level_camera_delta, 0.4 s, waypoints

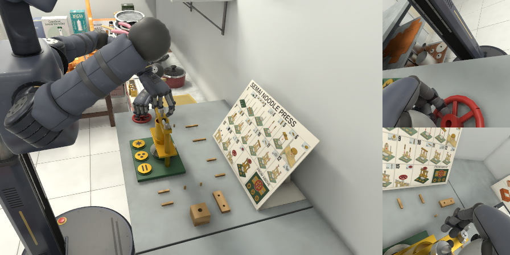R -88 502 825, 1 100 0, 80 -1 -61, 59, tips 15 10 124, 24 84 125, 6 84 125, -10 40 66, -21 39 59. L -214 706 1099, 0 100 0, 55 0 84, 14, tips 15 -26 125, 15 -67 126, 6 -43 74, -10 -41 66, -21 -39 60. Base. Camera 726, 2 57 82, 100 -4 0

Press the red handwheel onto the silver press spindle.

R500495500500500500501t500500500m500500500r500500500l499501500 L501495499500500500486t503472490i505527489m500500496r500500496l501499496 B500500500
